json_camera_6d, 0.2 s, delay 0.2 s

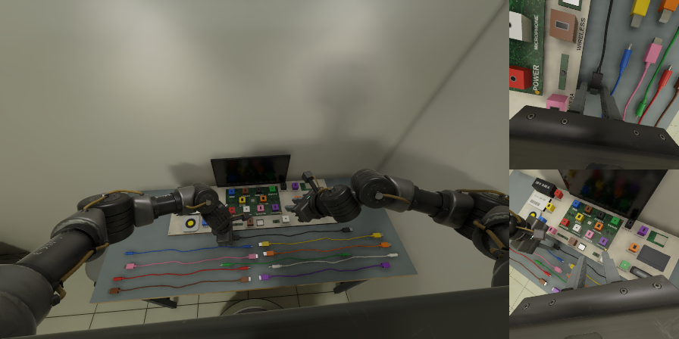R 127 119 702, -42 17 89, 71 -56 44, 29. L -93 269 821, 14 60 79, 7 79 -61, 25. Base. Head -5 52. Camera 826, 0 -62 -79
{"right": {"position": [0.127, 0.119, 0.702], "rotation": [-0.573, -0.812, -0.111, 0.706, -0.558, 0.436], "gripper": 0.029}, "left": {"position": [-0.093, 0.269, 0.821], "rotation": [0.988, -0.138, -0.069, 0.067, 0.786, -0.615], "gripper": 0.025}, "base": [0.000, 0.000, 0.000], "head": [-0.086, 0.906]}

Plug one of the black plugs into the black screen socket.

{"right": {"position": [0.127, 0.119, 0.702], "rotation": [-0.573, -0.812, -0.111, 0.706, -0.558, 0.436], "gripper": 0.029}, "left": {"position": [-0.093, 0.270, 0.821], "rotation": [0.988, -0.138, -0.070, 0.067, 0.786, -0.614], "gripper": 0.000}, "base": [0.000, 0.000, 0.000], "head": [-0.086, 0.906]}
